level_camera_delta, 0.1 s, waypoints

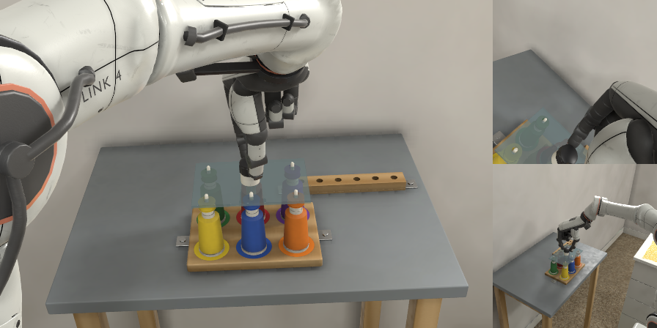R -16 473 726, -1 100 0, -21 0 98, 11, tips 20 44 177, 22 91 179, 10 63 99, -14 59 88, -31 58 79. Camera 627, -3 55 83, 100 5 0

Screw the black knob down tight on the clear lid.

R500499500500500500507t500495499i502504499m500500499r500500499l500500500
